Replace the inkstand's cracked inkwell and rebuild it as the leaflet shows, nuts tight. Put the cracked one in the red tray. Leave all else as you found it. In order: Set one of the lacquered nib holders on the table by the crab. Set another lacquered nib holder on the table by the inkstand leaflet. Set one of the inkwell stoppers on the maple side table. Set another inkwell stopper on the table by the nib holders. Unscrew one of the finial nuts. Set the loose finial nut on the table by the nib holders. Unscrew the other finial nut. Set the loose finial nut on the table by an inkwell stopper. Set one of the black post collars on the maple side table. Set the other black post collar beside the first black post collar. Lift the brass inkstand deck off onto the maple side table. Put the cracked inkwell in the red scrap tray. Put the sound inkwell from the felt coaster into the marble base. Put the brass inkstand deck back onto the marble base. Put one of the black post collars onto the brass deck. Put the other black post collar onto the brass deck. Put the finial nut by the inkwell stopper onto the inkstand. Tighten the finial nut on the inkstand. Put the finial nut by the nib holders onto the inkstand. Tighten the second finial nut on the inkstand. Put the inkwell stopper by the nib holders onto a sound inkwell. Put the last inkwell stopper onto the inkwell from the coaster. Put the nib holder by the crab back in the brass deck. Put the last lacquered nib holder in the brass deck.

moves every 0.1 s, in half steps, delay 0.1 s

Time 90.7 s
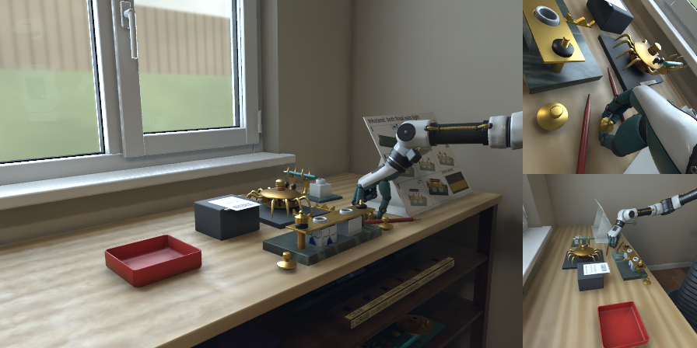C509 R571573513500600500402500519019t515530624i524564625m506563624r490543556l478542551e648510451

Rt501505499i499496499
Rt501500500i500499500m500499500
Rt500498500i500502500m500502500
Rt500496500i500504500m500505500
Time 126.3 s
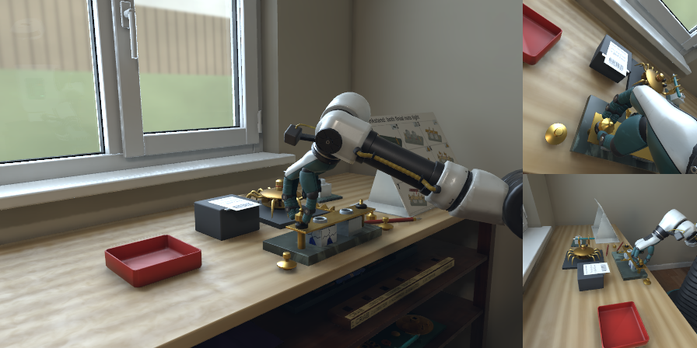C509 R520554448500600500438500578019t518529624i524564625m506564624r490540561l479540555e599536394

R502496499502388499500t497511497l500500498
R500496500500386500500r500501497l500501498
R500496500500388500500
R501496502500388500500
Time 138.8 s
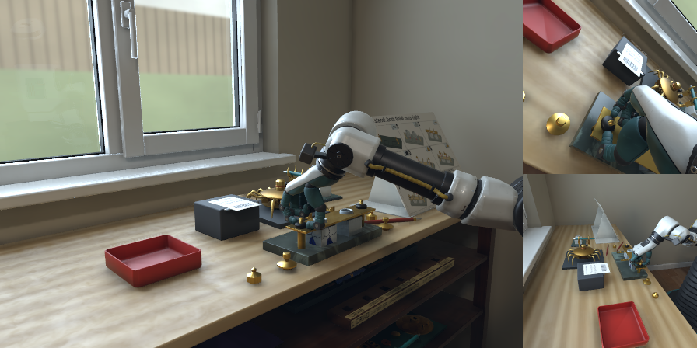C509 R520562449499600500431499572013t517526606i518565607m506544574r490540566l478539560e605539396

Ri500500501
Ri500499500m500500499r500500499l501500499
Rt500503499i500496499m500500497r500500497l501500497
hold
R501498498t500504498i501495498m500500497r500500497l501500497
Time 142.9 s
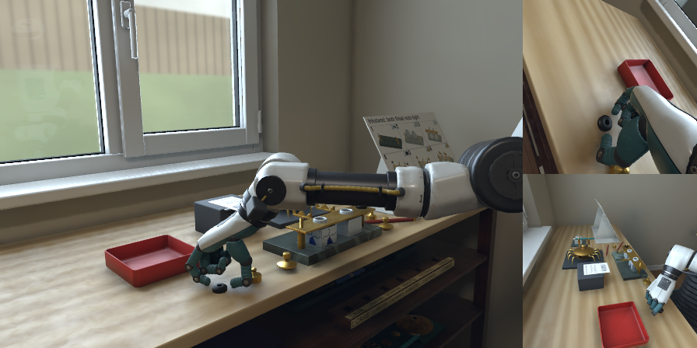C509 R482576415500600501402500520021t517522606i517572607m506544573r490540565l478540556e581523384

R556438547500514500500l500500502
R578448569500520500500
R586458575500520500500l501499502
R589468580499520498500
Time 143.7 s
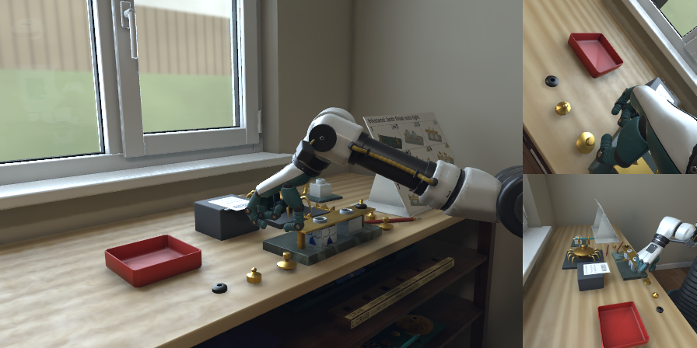C509 R509559439499600500409499541021t517522606i517572607m506544574r490540566l479539560e598535395

R591480580499520498500
R589480580499520498500
R590482582500520500500
R590482582500520500500
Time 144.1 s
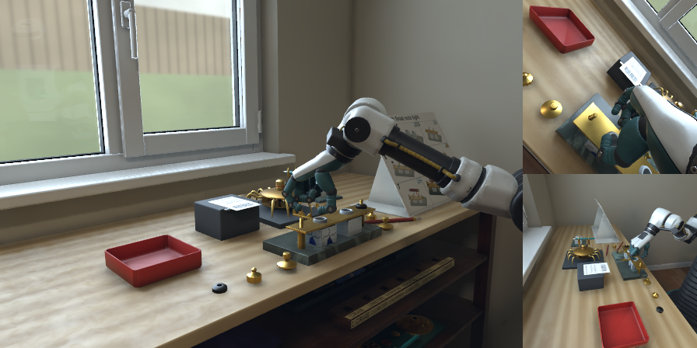C509 R526555456500600500415500553021t517522606i517572607m506544574r490540566l479539560e612538409

R592484582500520500500
R590486582500520500500
R590490582500520500500
R581494574500518500500
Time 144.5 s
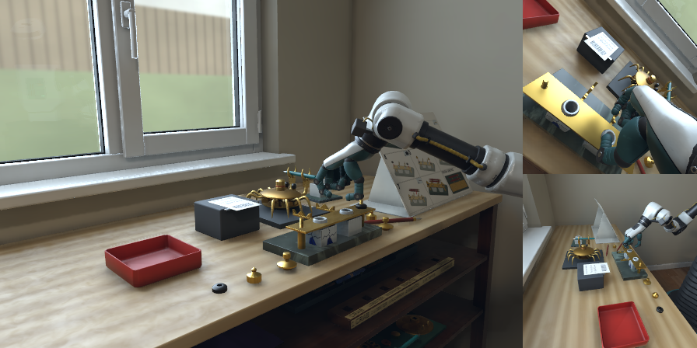C509 R544553472499600500424499565021t517522606i517572607m506544574r490540566l479539560e632534428

R570500560499516498500
R542500534
R518498512500504500500
hold
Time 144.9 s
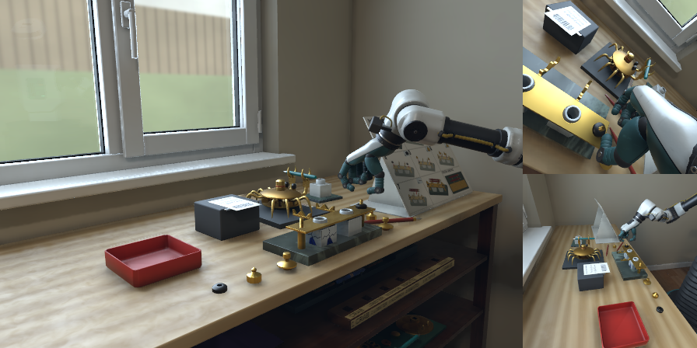C509 R558553485500600500431500572021t517522606i517572607m506544574r490540566l479539560e650522441

hold
hold
hold
hold
R500498500
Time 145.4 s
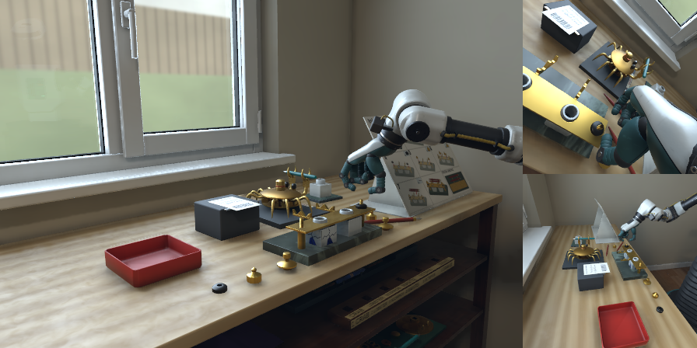C509 R558553485500600500431500572021t517522606i517572607m506544574r490540566l479539560e650522442

hold
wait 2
R501516496
R501536496
R501548496
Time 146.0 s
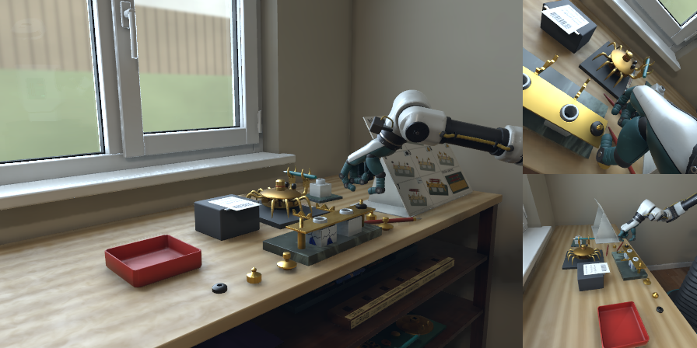C509 R558554485500600500431500572021t517522606i517572607m506544574r490540566l479539560e650522441

R499540498
R499522498
R501506498
hold
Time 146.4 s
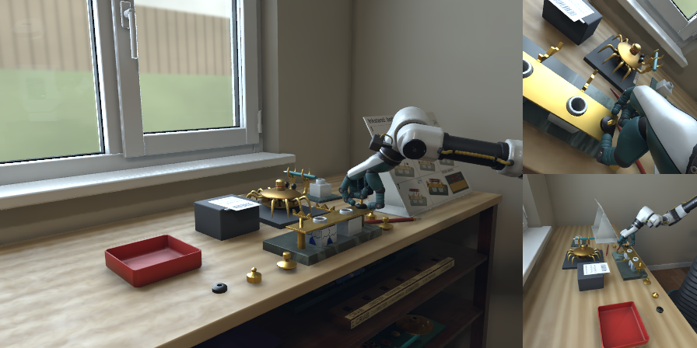C509 R558562485500600500431500572021t517522606i517572607m506544574r490540566l479539560e649527437

Rt501505500i501496501
hold
Ri500496501
Ri500496500
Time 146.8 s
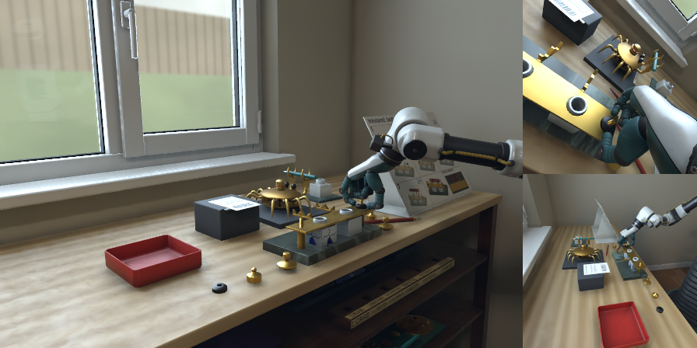C509 R558562485499600500431499572016t517525606i518569607m506544574r490540566l479539560e649527437

Rt500501500i500495500
Rt500502500
Rt500500501i500498501
Rt500501500i500499500l500500499
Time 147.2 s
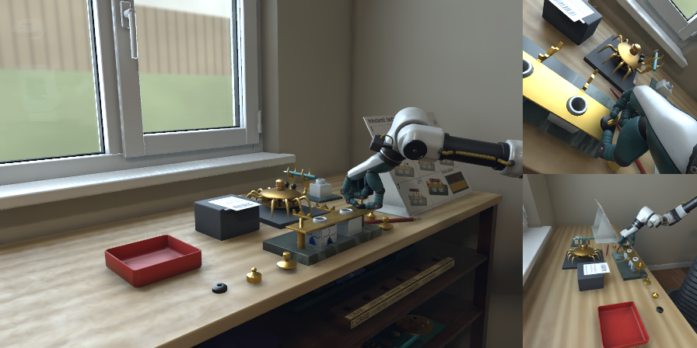C509 R558562485499600500431499572012t517527606i518564608m506544574r490540566l479539560e649527437

Rt500503499i501497499m500500497r500500497l500500497
Rl501500497
R499492498t500504499i500495499m500500497r500500497
R499478498i500495499m500500497r500500497l501501498
R499464498m500500497l500500498
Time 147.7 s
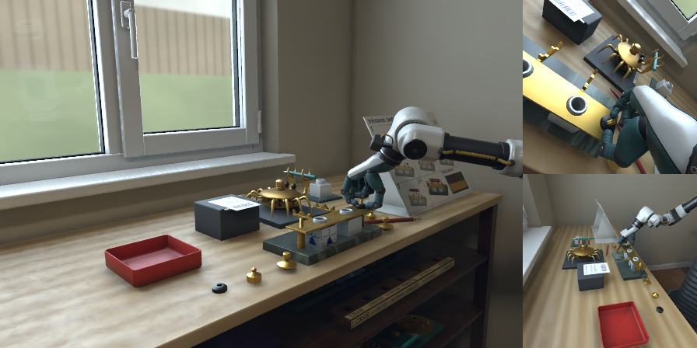C509 R558562485500600500431500572010t517528606i518564608m506544571r490540562l479539557e649526437

R499456498t500502499i500497499m500500497r500500497l500500498
R496456491500496500500i500498499m500500497r500501498l500501498
R484456477500490500500m500500499l500501499
R464464458500482500500r500501500
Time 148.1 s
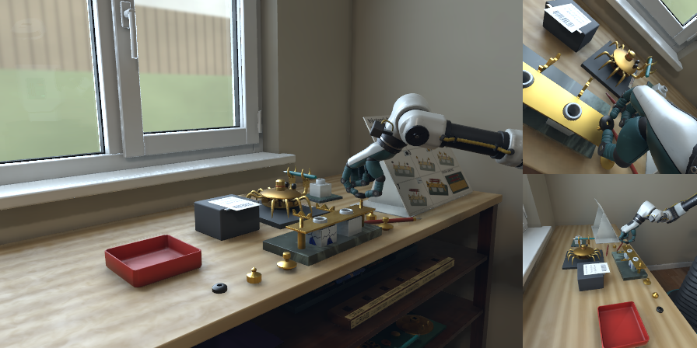C509 R558554484500600500430500571010t517529607i518564608m506544567r490541559l479540554e650523440

R444476434500474500500
R429486419500468500500
R423490413500466500500
R421492413500466500500
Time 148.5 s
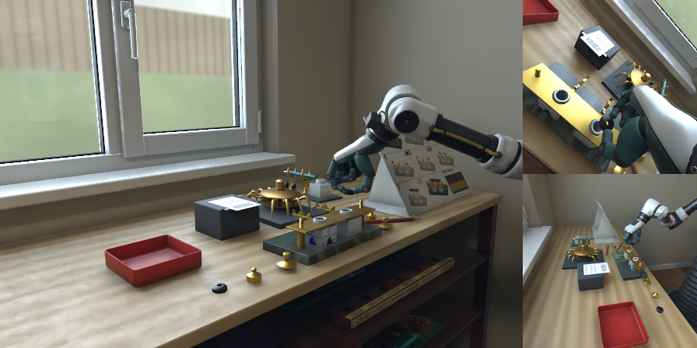C509 R546550471499600500418500557010t517529607i518564608m506544567r490541560l479541554e639530434

R423496413500466500500
R425496412502466499500
R425498412502466499500
R425498412500466500500
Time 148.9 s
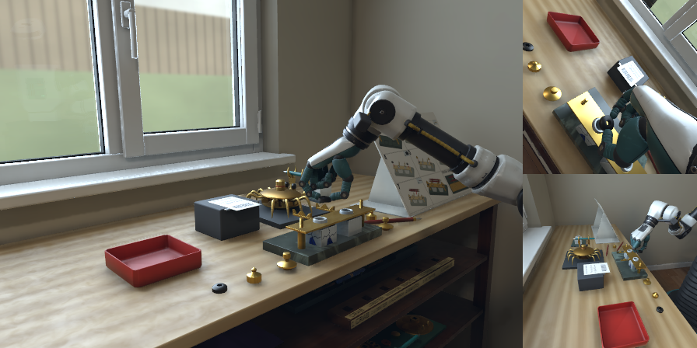C509 R531550454500600500407500537010t517529607i518564608m506544567r490541560l479541554e620537418

R425500412500464500500
R425500412500464500500
R426502414500466500500
R426504414500466500500
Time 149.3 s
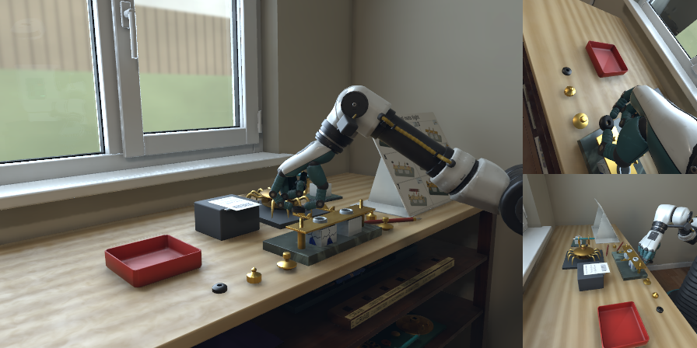C509 R516550437500600500401500513010t517529607i518564608m506544567r490541560l479541554e604536403

R428510413501466502500
R427516411501466502500
R428524415501466502500
R435540424500466500500
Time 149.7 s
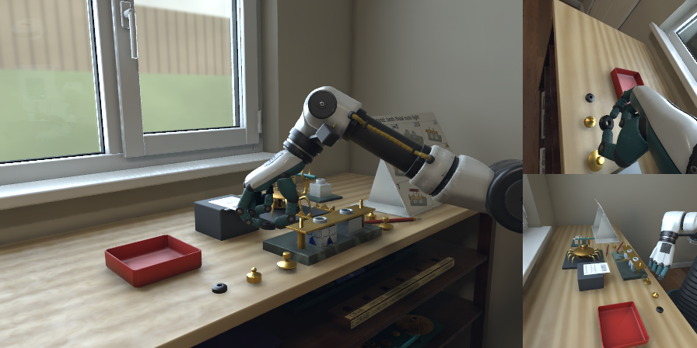C509 R501554420500600500401500489010t517529607i518564608m506544567r490541560l479541554e592532392

R446564436500466500500i501496498
R464580456500468500500t501502499m500500499r499501499
R481586476499470502500t500503499i501495498l500500499
R496574493499478502500t500504498m500501498r500501498l500501498
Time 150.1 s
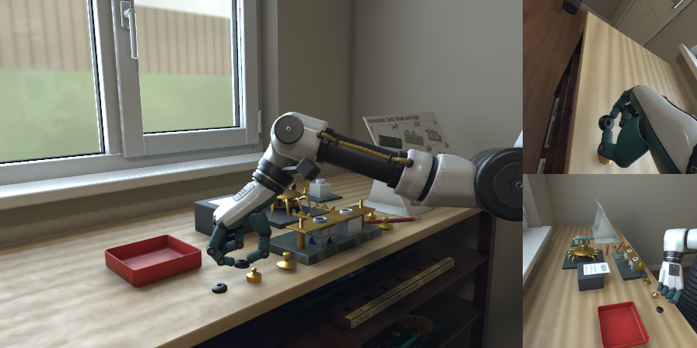C509 R491567409501600500406501466010t518529607i518564608m506544566r490542559l479541554e585526388

R502556501m500501498r500501498
R502530499501498502500m500501498r500501498
R502510499m500500498l500500499
R501500498t500503498
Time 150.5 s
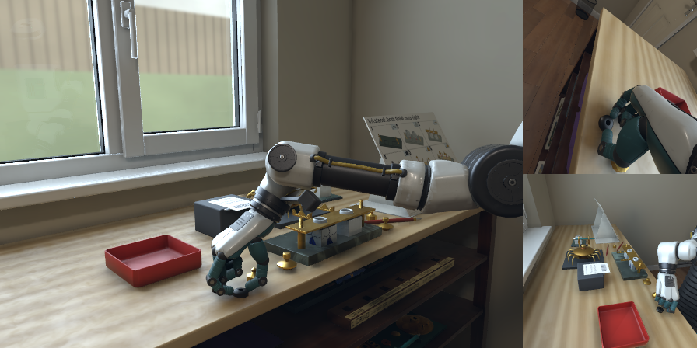C509 R490577409500600500408500460010t518529606i518564608m506545564r490543557l478542552e584526390

Rt500501499i501497498m500500501l500500501
Rm500500503r500499502l501499502
Ri500498499m500500502
Rt499500500i500499500m500500499r500500499l500500499
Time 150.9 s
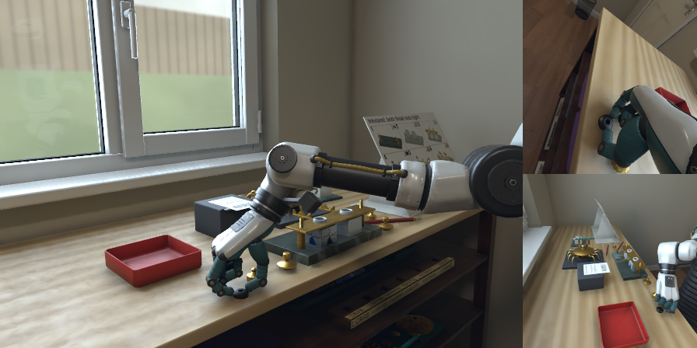C509 R490577409500600500408500460010t518529606i518564608m506545565r490542558l478541553e584526390

Rt500499500i500501500m500500498
Rt500496500i500504500m500500498
Rt500494501i499506500
Rt499494500i499507500m500499504r500499504l501498502
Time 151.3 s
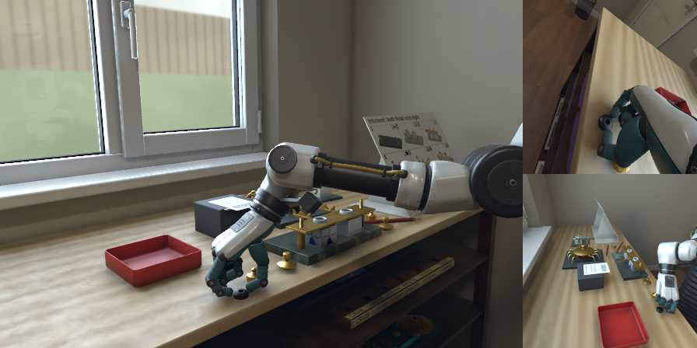C509 R490578409500600500408500460014t518527606i518566608m506545563r490543556l478541551e584526390

Rt499496500m500500506l501498505
Rm500500506l500500504
R501492498m500500506r500499505l500500503
R501476498m500499505r500499505
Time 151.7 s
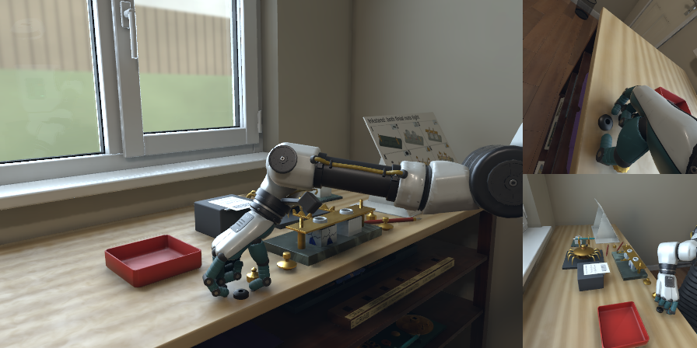C509 R490577409500600500408500460021t517522606i517572608m506544570r490541561l478540556e584526390

R501458498r500499504l500500502
R501450498
R501456498r500500501l500500502
R501472498
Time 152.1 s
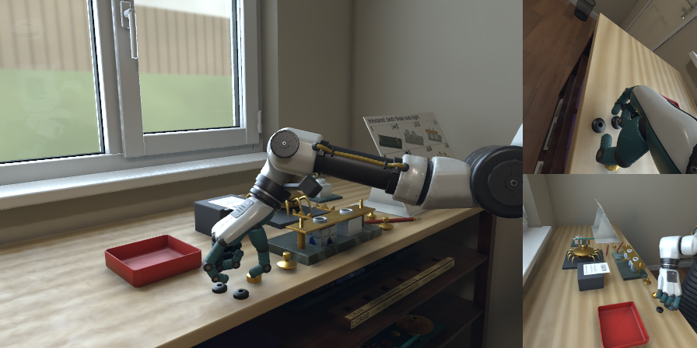C509 R490570409499600500408499460021t517522606i517572608m506543574r490540565l478540558e584526389

Rl501500501
Rl501500501
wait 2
Rt500500501i500501502m500500501
Rt501495509i500508511m499501512
Rt502483516i501520516m498514534
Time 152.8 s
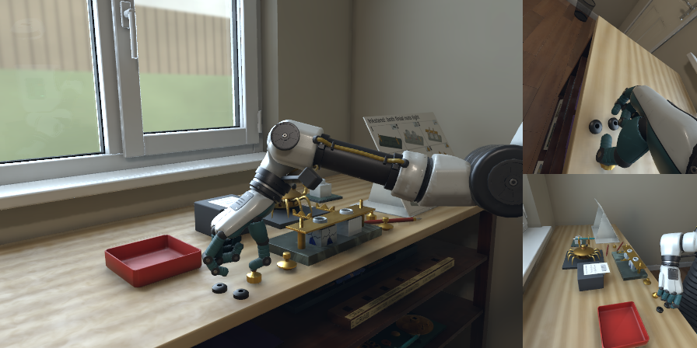C509 R490568409500600500408500460021t517522606i517573608m506543574r490540566l479540560e584525389

Rt500473515i504526513m499544547
Rt499473507i505522505m501557535
Rt498484501i506510500m502546514
Rt498493499i504504499m501523501
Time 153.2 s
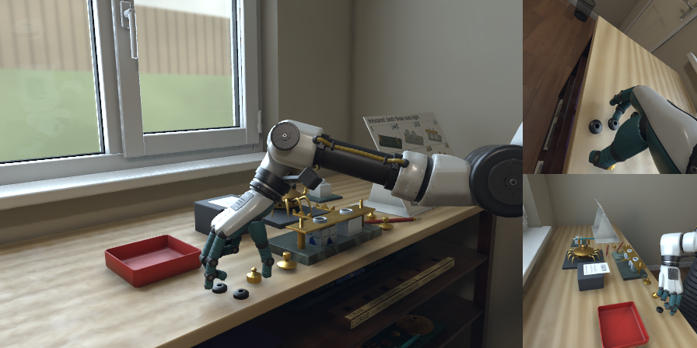C509 R490568409500600500408500460083t517495624i520602625m505583624r490540566l479540560e584525389

hold
hold
R517484516500512500500t499511501i500488501m500489500
R534470537500524500500t500516501i500488501
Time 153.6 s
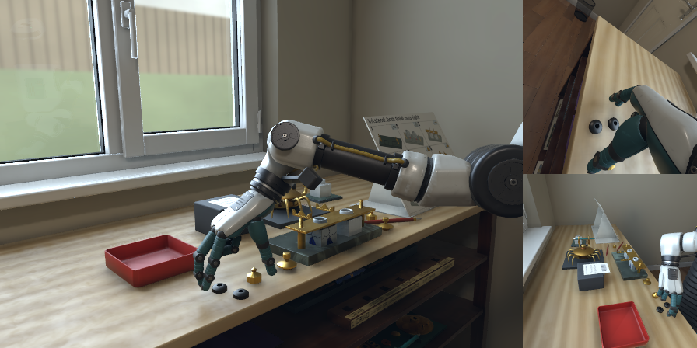C509 R490568409500600500408500460096t515488623i524606624m506606625r490540566l479540560e584525389

R549464553500534500500t500514501i500488500m500489500
R555464560500540500500m500494500
R558466563500542500500t500505500m500496500r500500499l500500499
R559468567502542499500i500496500m500496500r499500500l500499500
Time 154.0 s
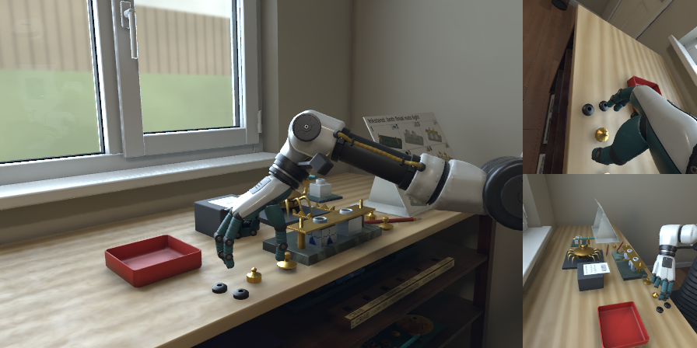C509 R498563418499600500402499480072t515504625i524591625m506592625r490540566l479540560e591531391

R558470565500540500500i500496500m500495500r500500501
R558472565499540498500i500499500m500499500r500500501
R558472565499542498500t500507500i500497500m500497500r500500498l500500499
R558472565500542500500t500502500i500498500m500499500r500500499l500501500
